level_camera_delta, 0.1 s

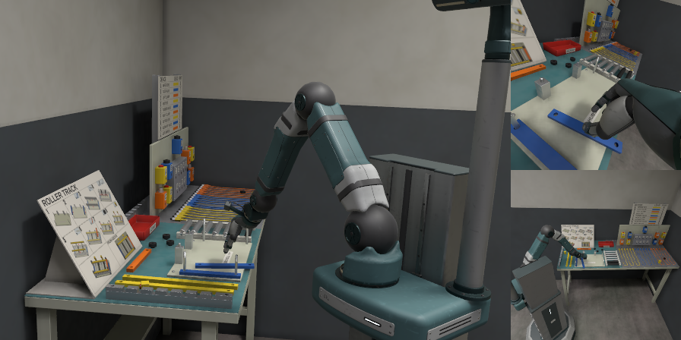R -67 553 1572, -41 91 -4, -7 1 100, 14, tips 15 26 124, 15 66 125, 7 43 73. Base. Camera 628, 1 19 98, 100 -4 0

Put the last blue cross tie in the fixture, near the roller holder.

R500504500500500500501t500499500i500502500m500500501 B500500500
